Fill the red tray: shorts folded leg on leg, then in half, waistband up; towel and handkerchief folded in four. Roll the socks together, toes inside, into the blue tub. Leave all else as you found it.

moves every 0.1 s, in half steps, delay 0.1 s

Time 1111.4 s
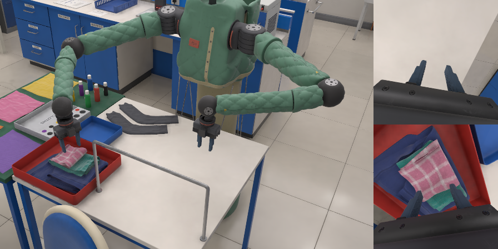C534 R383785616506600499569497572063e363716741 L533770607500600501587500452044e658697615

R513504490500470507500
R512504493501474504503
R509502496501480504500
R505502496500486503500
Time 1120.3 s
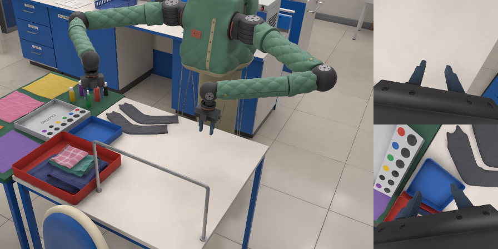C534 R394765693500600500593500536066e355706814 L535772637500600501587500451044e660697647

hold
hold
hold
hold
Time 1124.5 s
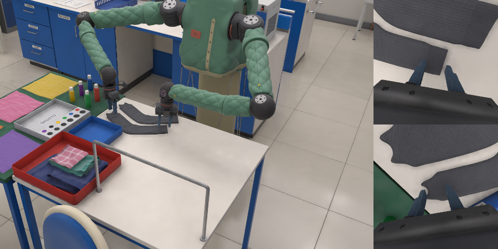C534 R410804730506600493563491423044e358716845 L483804696491600500599509511044e597730636

R504508502 L501508502
R504508502 L503508500
R504508502 L503510500
R503508500e499504488 L503510500
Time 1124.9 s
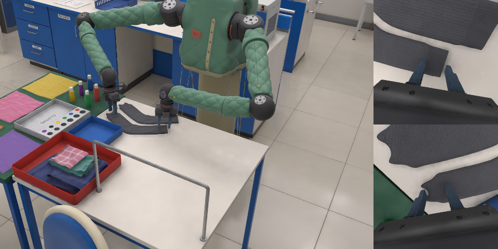C534 R410807730506600493563491423044e358717845 L483807696491600499599509511044e597732637

R503508500e499504488 L501508502
R503506500e498504491 L501506502
R502504503 L501504502
hold
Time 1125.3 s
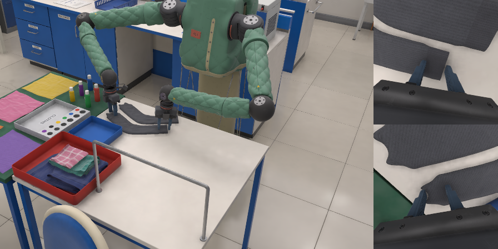C534 R410809730506600493563491423044e358717844 L483809696491600500599509511044e597733637

hold
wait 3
R503500500 L503498500
L503500500
R503502500 L503502500
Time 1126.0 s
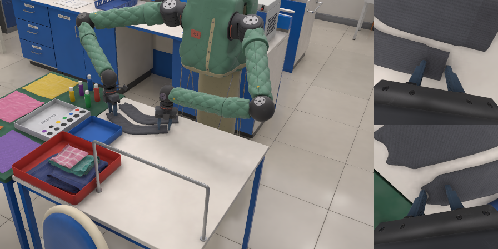C534 R410809730506600493563491423044e358717844 L483809696491600500599509511044e597733637

R503502500 L501502502
R503502500 L501502502
R503504500 L503502500
R503502500 L503502500
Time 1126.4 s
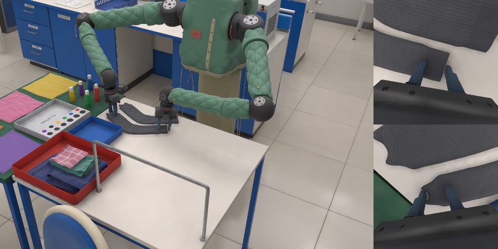C534 R410809730505600494563492423044e358717844 L483809696491600499599509511043e597734637

R503502500500500500494 L502504499498500501494
R504502499 L500502500
R505502496497500500490 L499502498500500500490
R506502495 L497502500
R506502498499500498494 L497500500500500503494
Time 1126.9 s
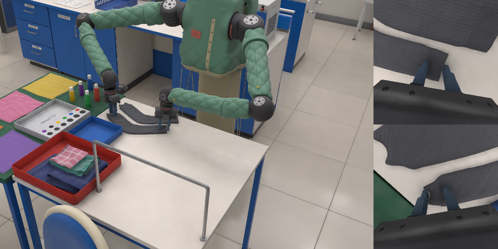C534 R410809730505600493563492423034e358718843 L483810696492600499599508511034e596734637

R506500498500500500500 L494500499500500503500
R505500496500500500495 L494500499498500501494
R506502495
R506500498498500501495 L496500501501500502495
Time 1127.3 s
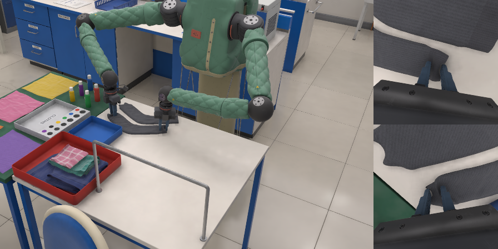C534 R411809729505600494563492423023e358718842 L482810696492600499599508511023e595734637

R506500498 L496500501501500502500
R506500498499500498495 L496500501498500501494
R508502497
R506500498500500500496 L498500501501500502496
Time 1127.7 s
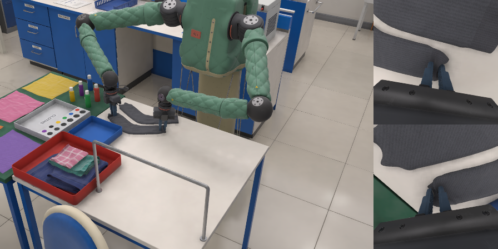C534 R411809728506600493563491423014e358718842 L481810696491600499599509511013e594734637

R506500498 L498500501
R505502496500500500497 L497502500500500500497
R505502496
R506500498500500500495 L500502500
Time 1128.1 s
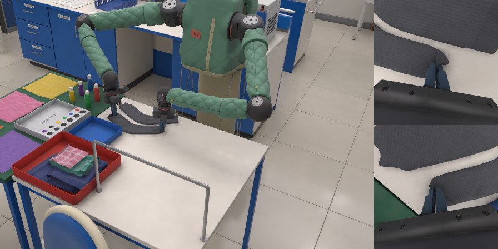C534 R412809727506600493563491423004e358719841 L480810696491600499599509511004e594734637

R506500498 L498500501
R506502498 L497502500
hold
L503500500
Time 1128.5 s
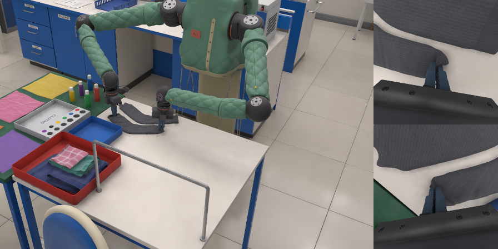C534 R413809727506600493563491423002e358719840 L479810696491600499599509511004e593734637

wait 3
R503496500 L503496500
R503490500 L504490502
R504482502 L504482502
R505476504 L504476502
